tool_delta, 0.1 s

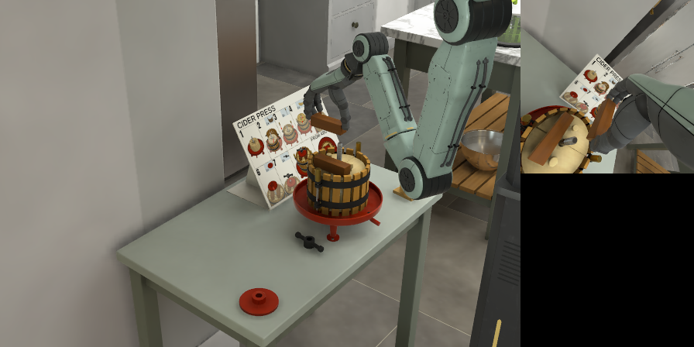R 171 788 1680, 8 99 10, -76 0 65, 96, tips 20 0 149, 28 115 150, 5 115 150, -16 110 145. Base. Camera 1072, -1 49 87, 100 2 0

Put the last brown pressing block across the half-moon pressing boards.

R500502501500500500485t500516501i500490501m500495500r500501500 B460500501
